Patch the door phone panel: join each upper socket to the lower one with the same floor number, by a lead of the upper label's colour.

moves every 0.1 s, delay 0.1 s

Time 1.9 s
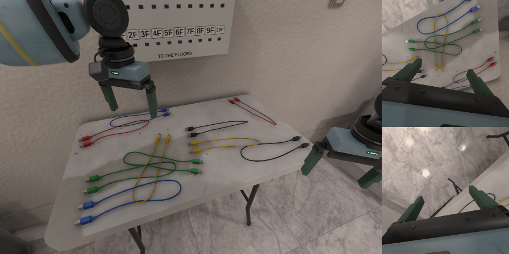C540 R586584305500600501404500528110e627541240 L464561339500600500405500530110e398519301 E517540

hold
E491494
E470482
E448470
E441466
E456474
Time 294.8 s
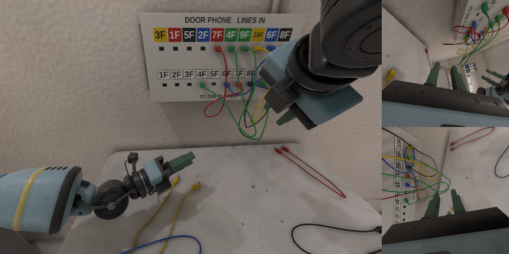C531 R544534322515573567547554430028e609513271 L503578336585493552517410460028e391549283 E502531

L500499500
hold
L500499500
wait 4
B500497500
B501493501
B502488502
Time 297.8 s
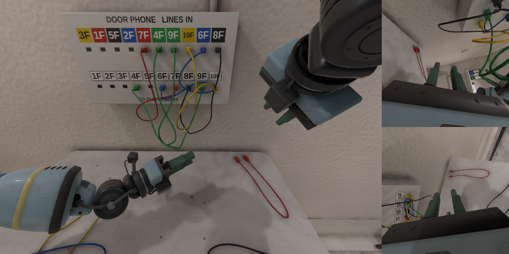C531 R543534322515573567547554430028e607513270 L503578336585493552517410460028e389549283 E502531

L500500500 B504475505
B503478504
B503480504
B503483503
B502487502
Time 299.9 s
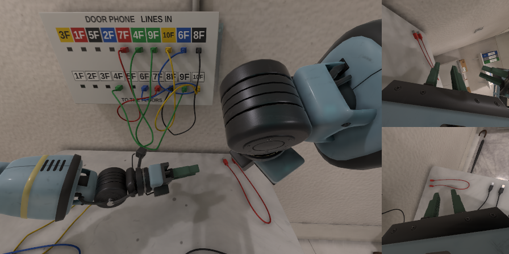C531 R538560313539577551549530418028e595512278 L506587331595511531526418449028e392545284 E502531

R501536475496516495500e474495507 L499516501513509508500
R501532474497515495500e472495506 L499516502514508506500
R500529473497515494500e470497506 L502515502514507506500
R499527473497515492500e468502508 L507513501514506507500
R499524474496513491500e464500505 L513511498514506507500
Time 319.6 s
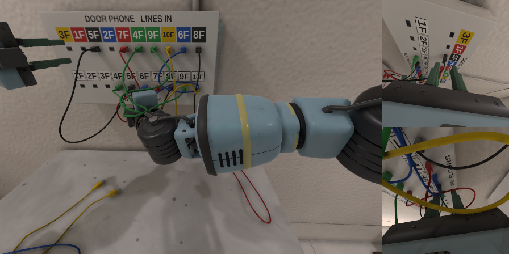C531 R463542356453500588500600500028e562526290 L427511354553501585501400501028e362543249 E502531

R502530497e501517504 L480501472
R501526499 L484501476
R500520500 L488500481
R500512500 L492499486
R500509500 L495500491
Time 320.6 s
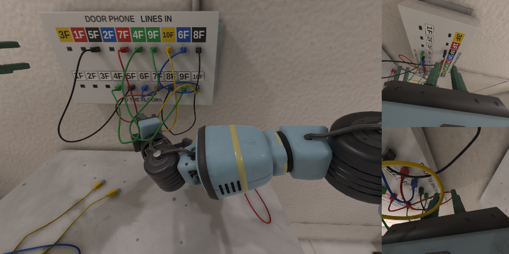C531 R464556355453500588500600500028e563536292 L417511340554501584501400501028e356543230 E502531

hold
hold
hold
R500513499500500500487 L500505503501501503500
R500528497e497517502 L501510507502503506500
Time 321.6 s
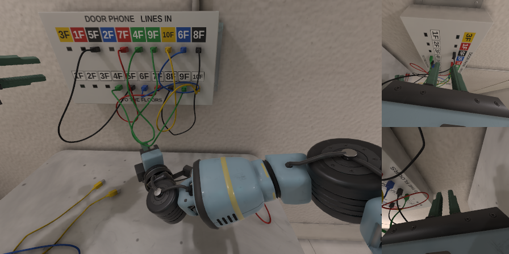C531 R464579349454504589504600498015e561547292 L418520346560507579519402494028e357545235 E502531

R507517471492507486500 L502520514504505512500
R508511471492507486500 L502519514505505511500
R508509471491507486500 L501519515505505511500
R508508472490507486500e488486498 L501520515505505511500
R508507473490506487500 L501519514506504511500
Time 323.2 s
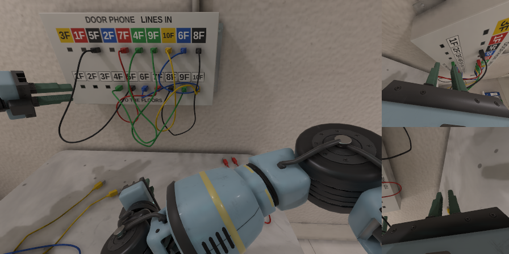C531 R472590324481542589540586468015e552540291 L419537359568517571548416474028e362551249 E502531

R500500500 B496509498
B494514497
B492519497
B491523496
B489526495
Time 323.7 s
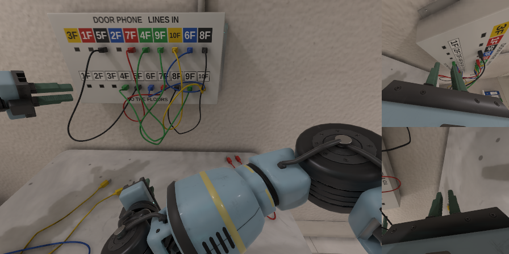C531 R472590324481542589540586468015e553540292 L419537359568517571548416474028e363551249 E502531

B488529494
B487532494
B486535494
B485536494
B485536493
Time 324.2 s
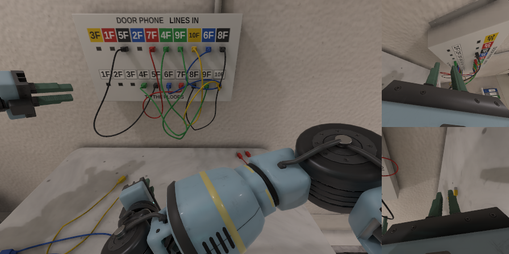C531 R472590324481542589540586468015e552540291 L419537359568517571548416474028e362551249 E502531

B485537493
B485536493
B486535493
B486534494
B487532494
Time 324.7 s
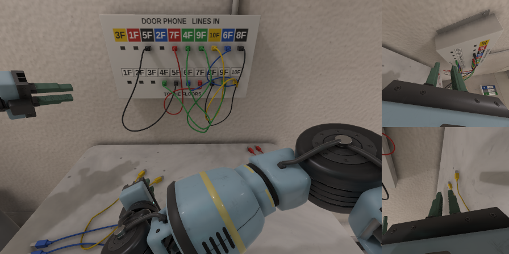C531 R472590324481542589540586468015e554540292 L419537359568517571548416474028e364551249 E502531

B488529495
B490526495
B491522496
B493517497
B495512498
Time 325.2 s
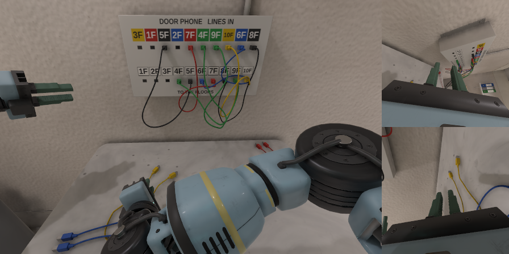C531 R472590324481542589540586468015e554540292 L419538359568517571548416474028e363551249 E502531

B497508498
hold
hold
hold
hold
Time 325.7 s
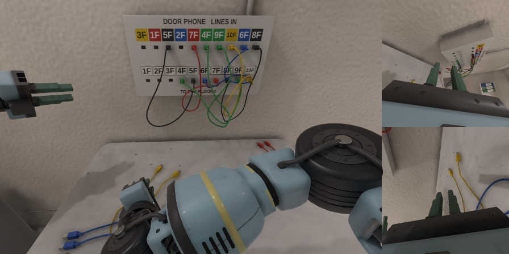C531 R472590324481542589540586468015e552540291 L419537359568517571548416474028e362551249 E502531

hold
R500500499499496498500 L500502499500500502500
R501501499497493495500 L500504498501500503500
R502502499496490492500 L500507497501501505500
R501502497496487491500 L500509496501501506500
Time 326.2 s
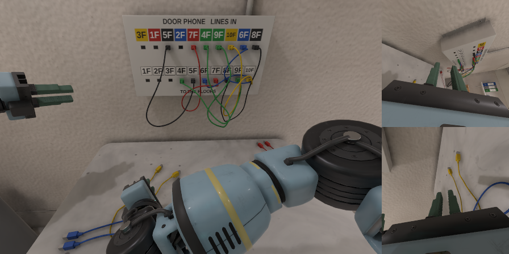C531 R472590324478544587545584469015e554539291 L419538359568518571550418474028e362551248 E502531

R501502497496485491500 L500509496502501506500
R501502498496485490500 L500509496502501506500
R502502498496486490500 L500509496502500506500
R501501498497486490500e510483497 L499509496501500506500
R501501498497486490500 L499509496501501506500
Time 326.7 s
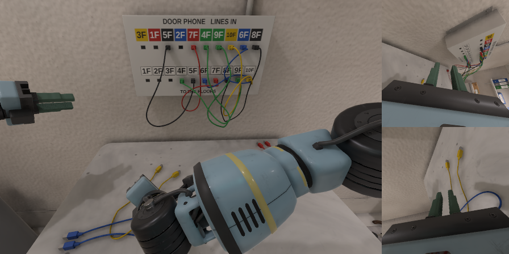C531 R473591322465556575568570479015e562533291 L419544356566524571560425470028e361551246 E502531

R501501497497486491500 L500509496502501507500
R501501498498485491500 L500511495502500507500
R501501498498485490500 L499511495501500506500
R501501498498486490500 L499511495501500506500
R501501498499485490500 L499512495501500506500
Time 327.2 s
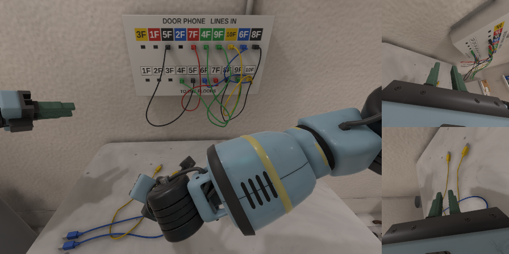C531 R473592321458567561583555498015e566524289 L419549354563530571568434467028e360551243 E502531

R501501498500485491500e499482494 L500514495501500506500
R501501498500485491500 L499514494501500506500
R501500498500485490500 L498514494501499507500
R502500498500485490500e501492497 L499514494501499507500
R503500498501485491500e504498499 L500513494501499506500
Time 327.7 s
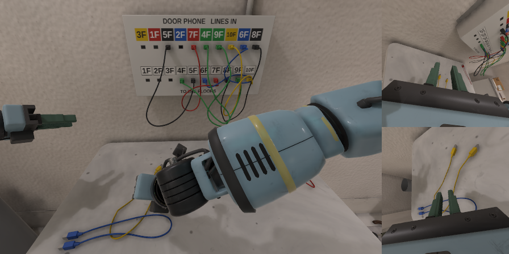C531 R474592320455575549589539523015e566515286 L418557351559536573576444467028e359550240 E502531

R504501498501485491500 L500512494500499506500
R505500498502485491500e504498499 L500513494500499506500
R505499499503485491500e507503501 L500512495500498506500
R507501499503485491500 L501512495500498506500
R508500499503485492500 L501511494501499506500
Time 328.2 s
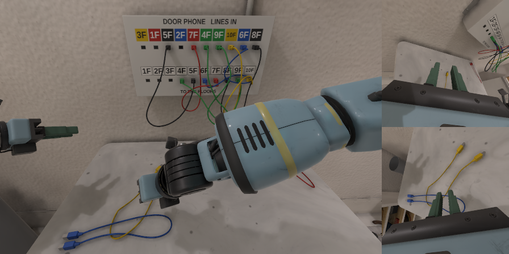C531 R476592319456581539584523548015e568514285 L418563347552542574582453468028e358550237 E502531

R509499499504485492500 L500510494501499506500
R509501499505485492500e508501500 L501510495500498507500
R510507499505484492500e511511504 L501510495500498507500
R510514499505485493500e508514505 L501510495500499506500
R508521499504489494500e503511504 L501509495500499505500
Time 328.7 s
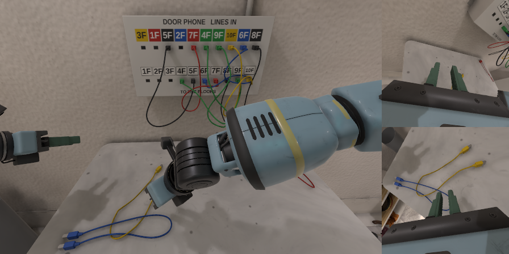C531 R481595319458584533569506572015e572515286 L419569344545547576588464470028e357550235 E502531

R504524499502492496500e497510504 L500506497500499504500
R502520500501496498500e497510504 L500504498
R501514501 L501503499500500501500
R500507500 L501501499500500501500
R500502499500500500500
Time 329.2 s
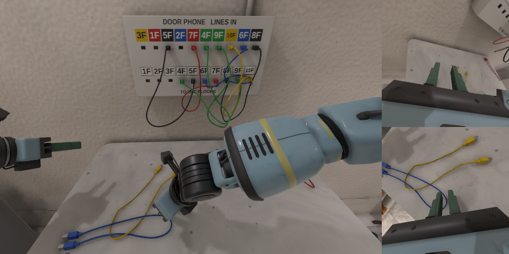C531 R483604319459585532562500579015e572520288 L419572343542549577590469471028e357550234 E502531

hold
hold
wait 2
R501510498500499499500
R501520495499499498500
R501523495499499499500
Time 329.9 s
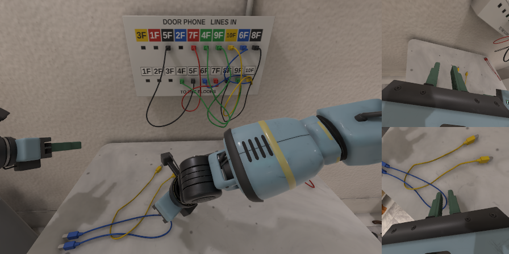C531 R483606318459586532561500579015e572522288 L419572343541549577591469471028e357550234 E502531

R501520497
R500514499
R500508500
hold
R500502500499500499500
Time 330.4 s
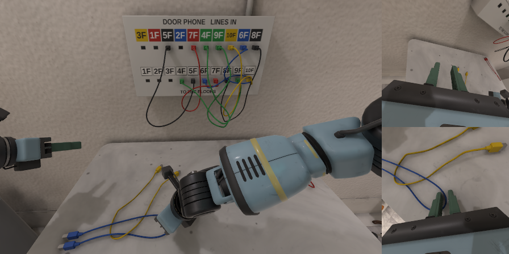C531 R484615317460586531561500580015e571527290 L419572343541549577591469471028e357550234 E502531

hold
hold
R500502500500500500485
hold
hold
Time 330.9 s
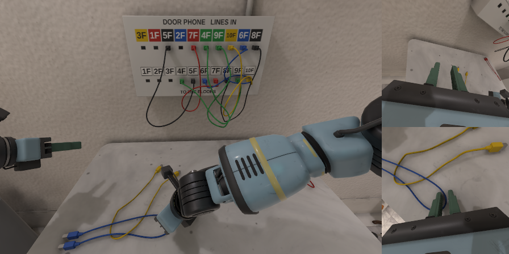C531 R483615317460587530560500580013e570527290 L419572343541549577591469471028e357550234 E502531

hold
hold
hold
R499491500501500501500
R497480499501500502500
R495469499502500503500
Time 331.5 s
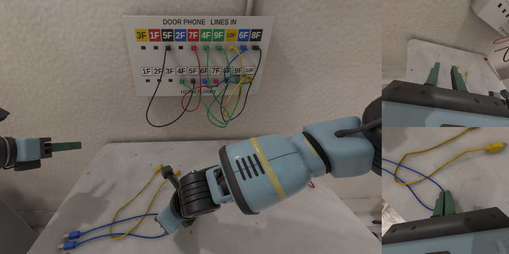C531 R483614317460586531560500580002e571526289 L419572343541549577591469471028e357550234 E502531

R493462499504500505500e506477492
R493459499505499506500e508477491
R492460498505499506500
R491460498505499507500
R490460498506499508500
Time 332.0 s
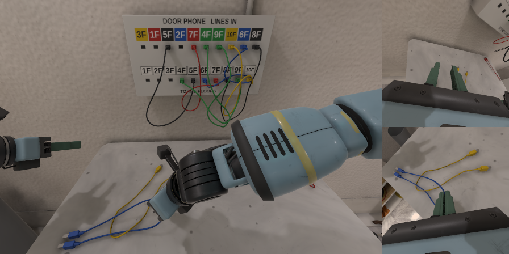C531 R480595316453581536560500580002e575516286 L419572343541549577591469471028e357550234 E502531

R489460498506499509500
R489459499507499510500
R490460498507499511500
R491459499507499511500
R491460499507498511500
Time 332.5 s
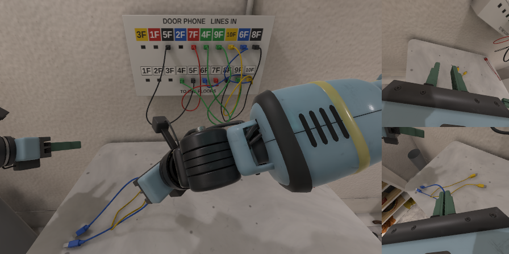C531 R474571314438565544558500581002e581511282 L419572343541549577591469471028e357550234 E502531

R491460499508498511500
R492461499508499511500
R493461499508499511500
R494461499508499511500
R495460500507499512500
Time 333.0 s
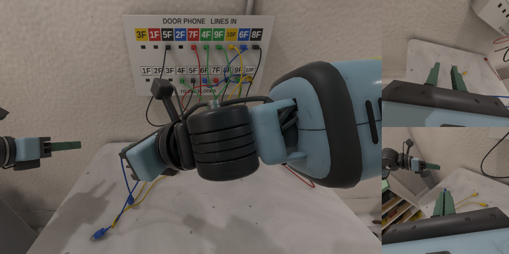C531 R470549314426544550556500583002e586511281 L419572343541549577591469471028e357550234 E502531

R496459501507498511500
R497459501507498510500
R498464501506499508500
R499472501504499507500
R500481500502499505500
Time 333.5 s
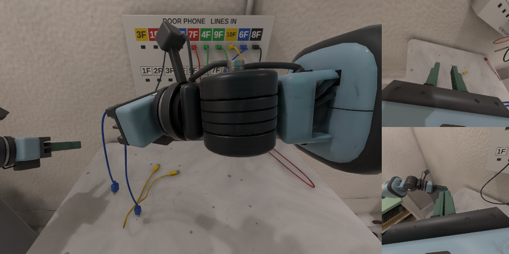C531 R468528314418523553554499584002e590512280 L419572343541549577591469471028e357550234 E502531

R500489500501500503500
R500494500
R499499500501500500500
hold
hold
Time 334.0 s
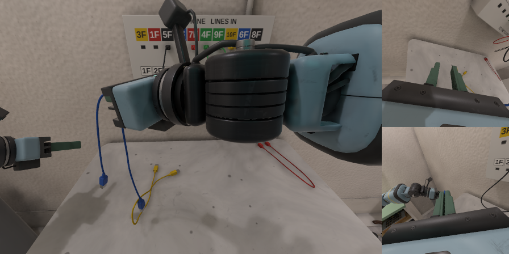C531 R468521314417517553553500585002e590512280 L419572343541549577591469471028e357550234 E502531

hold
R500500500
hold
hold
hold
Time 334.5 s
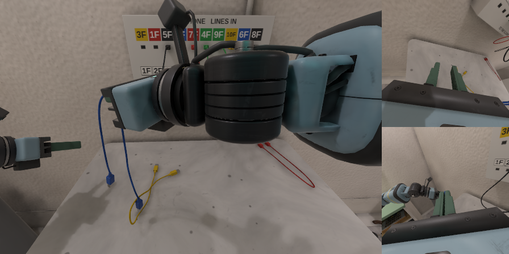C531 R468522314417517553553500585002e590512280 L419572343541549577591469471028e357550234 E502531

hold
hold
hold
hold
hold
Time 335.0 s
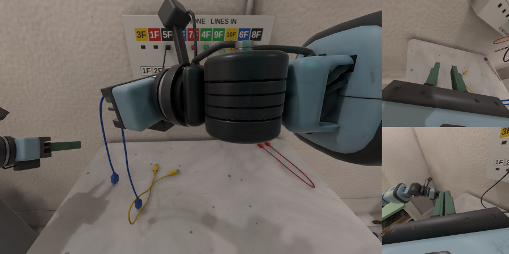C531 R468522314417517553553500585002e590512280 L419572343541549577591469471028e357550234 E502531

hold
hold
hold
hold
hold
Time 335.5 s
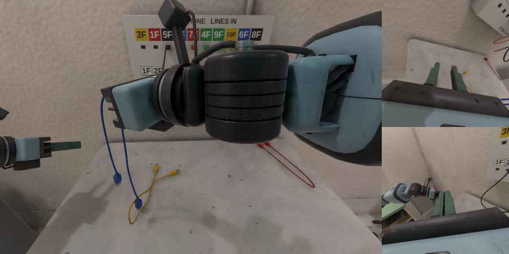C531 R468522314417517553553500585002e590512280 L419572343541549577591469471028e357550234 E502531

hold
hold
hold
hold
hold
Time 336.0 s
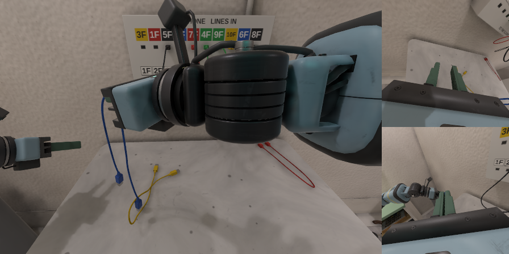C531 R468522314417517553553500585002e590512280 L419572343541549577591469471028e357550234 E502531

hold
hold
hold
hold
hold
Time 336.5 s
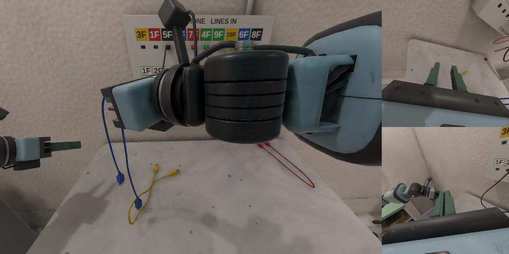C531 R468522314417517553553500585002e590512280 L419572343541549577591469471028e357550234 E502531

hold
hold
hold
R510499501500502500500
R521499501500504500500
R532498502500506500500 L500500500
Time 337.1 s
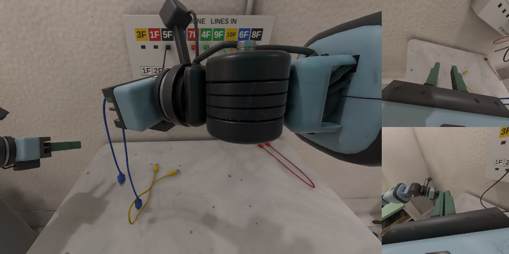C531 R469522314417518554554500584002e592512280 L419572343541549577591469471028e357550234 E502531

R537498503500508500500
R539499504499508500500
R539500504499507500500
R539500504500507500500
R539499504500508499500e528510485
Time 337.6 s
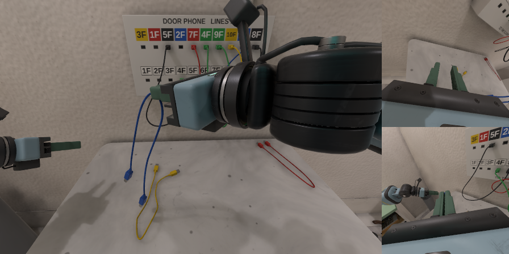C531 R489521316425518564565500576002e607513272 L419572343541549577591469471028e357550234 E502531

R539500504500507499500
R539501505499507500500
R539502505499507500500
R539502505499506499500e525513480
R538503507499505499500e524517481
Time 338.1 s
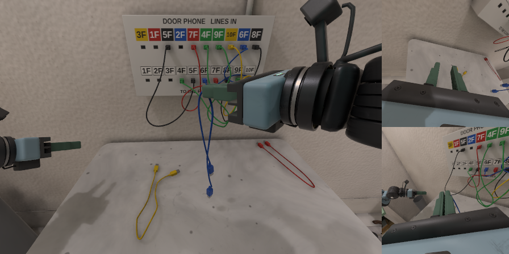C531 R510521318434519573575500567002e621518262 L419572343541549577591469471028e357550234 E502531

R538505509499505499500
R537505511499505499500
R536505513499504499500
R535505516499503499500
R535506517499502499500
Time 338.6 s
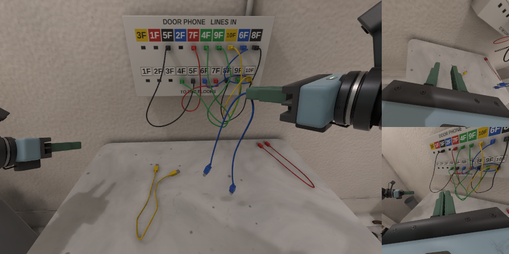C531 R531524323442521578580500560002e633526251 L419572343541549577591469471028e357550234 E502531

R534507518499502499500
R532507519
R526506517499501500500
R520505514499501500500
R516504511
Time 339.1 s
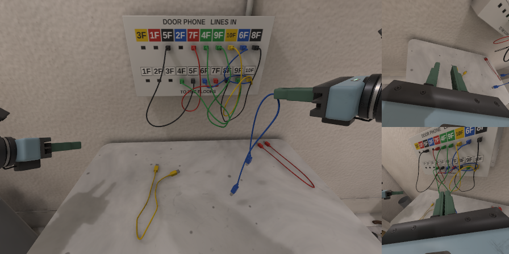C531 R547527332444523580582500557002e638531243 L419572343541549577591469471028e357550234 E502531

R513504509
R509502507500500499500
R507501505
R503501502
hold
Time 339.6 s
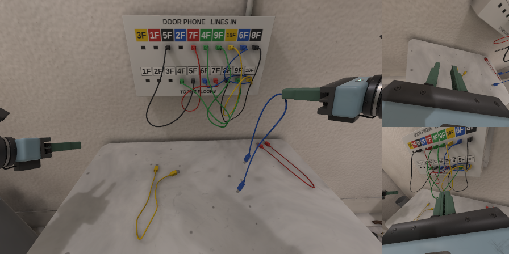C531 R555529337445524580582500557002e639532241 L419572343541549577591469471028e357550234 E502531

hold
hold
hold
hold
hold
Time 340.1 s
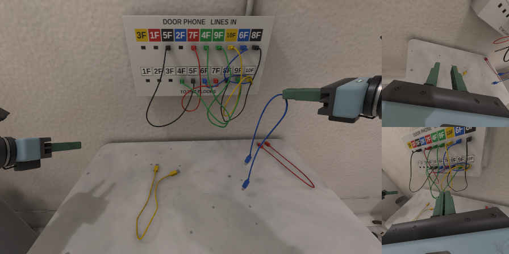C531 R555529338445524580582500557002e639532241 L419572343541549577591469471028e357550234 E502531

hold
hold
hold
hold
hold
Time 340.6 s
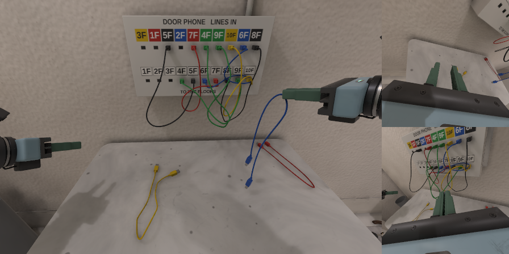C531 R555529338445524580582500557002e639532241 L419572343541549577591469471028e357550234 E502531

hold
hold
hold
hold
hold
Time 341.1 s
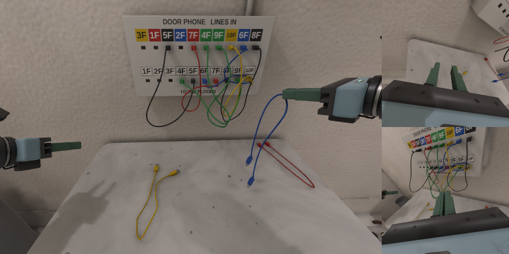C531 R555529338445524580582500557002e639532241 L419572343541549577591469471028e357550234 E502531

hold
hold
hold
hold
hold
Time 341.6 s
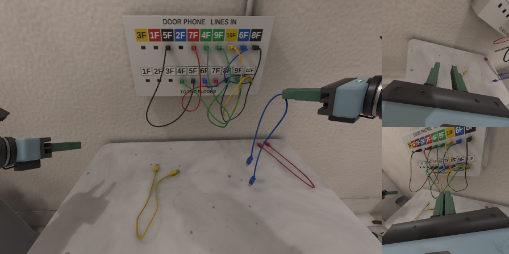C531 R555529338445524580582500557002e639532241 L419572343541549577591469471028e357550234 E502531

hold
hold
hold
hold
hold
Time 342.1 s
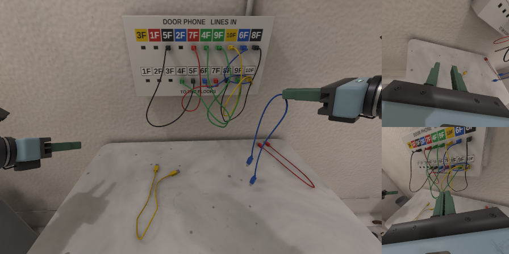C531 R555529338445524580582500557002e639532241 L419572343541549577591469471028e357550234 E502531

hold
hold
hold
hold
R497510498497499499500e499496500
R492521495495499497500
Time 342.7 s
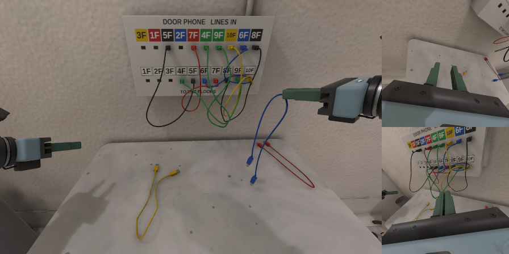C531 R555529338445524580582500557002e639532241 L419572343541549577591469471028e357550234 E502531

R486528491494498496500
R480532487493497495500
R476531484493497495500
R473528482493497495500
R472526481493497494500
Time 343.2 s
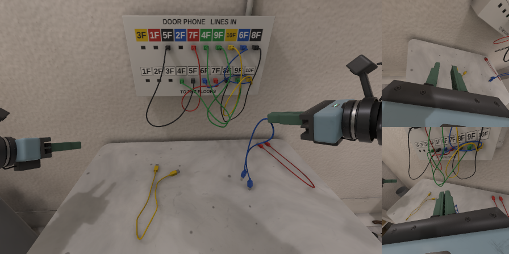C531 R548542333444535575580500560002e638532244 L419572343541549577591469471028e357550234 E502531

R471525481492497494500
R471524481492497494500
R471524481493497494500e484491521
R471525481493497494500
R472525481493497494500
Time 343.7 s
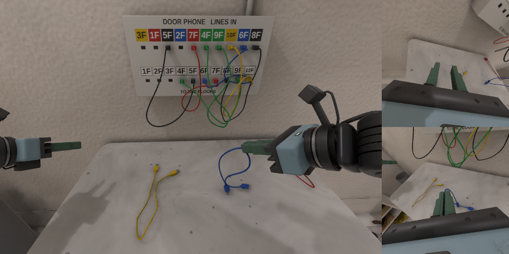C531 R531557322445553565576500564002e631529255 L419572343541549577591469471028e357550234 E502531

R472526481493497494500
R472527482493497494500
R473528483493497494500
R474528483494498494500
R475528483494498494500
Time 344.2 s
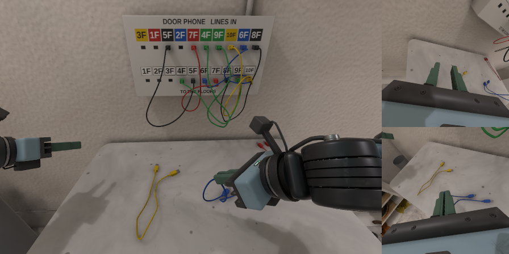C531 R515572312449567554573500568002e619527268 L419572343541549577591469471028e357550234 E502531

R475529483494497494500
R476530484494497494500e469501521
R476531484494497494500e468502520
R478532485494497494500e467508519 Le500498500
R480533486494497494500
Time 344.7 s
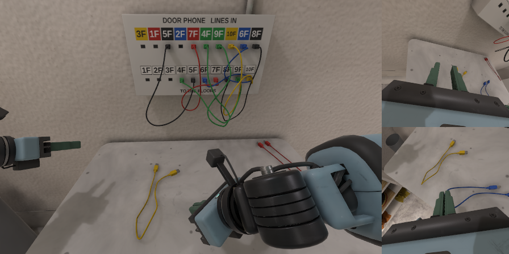C531 R502587303455578544570500572002e602528280 L419571343541549577591469471028e357549234 E502531

R484536489494498494500
R487538491494498494500
R491532494496498496500
R495526496498499498500
R497518497
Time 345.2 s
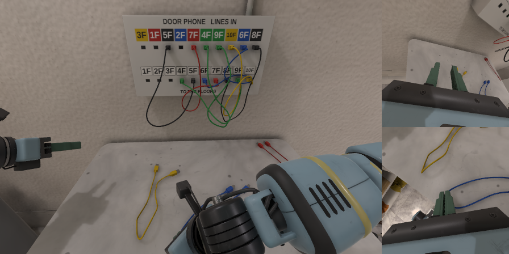C531 R494607297462586533566501575002e588537288 L419572343541549577591469471028e357549234 E502531

R499510499
R500505500
hold
R500500500
hold
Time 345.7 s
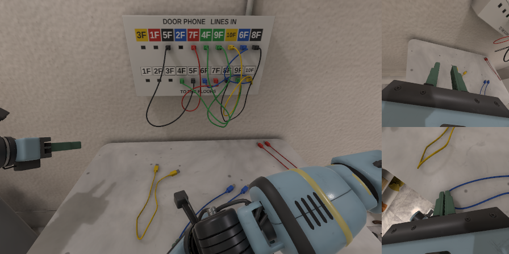C531 R493613297462587533566501575002e586541289 L419572343541549577591469471028e357549234 E502531

R500500500500500500522
hold
hold
hold
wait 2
R501486500500501499504
